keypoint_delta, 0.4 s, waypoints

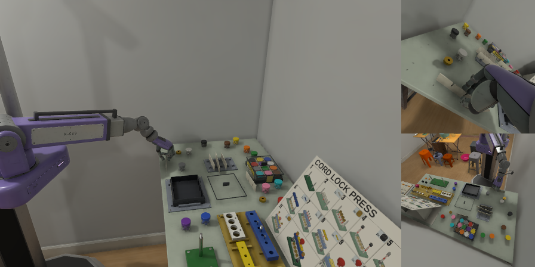R -167 707 1192, 0 100 0, 99 0 12, 14, tips 15 33 122, 24 62 123, 6 62 123, -9 31 78, -18 32 70. Base. Camera 1539, 1 43 90, 100 -1 0

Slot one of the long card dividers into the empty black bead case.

R500500500509501500490501498t500505499i500497499m500496500r500500499l500500500
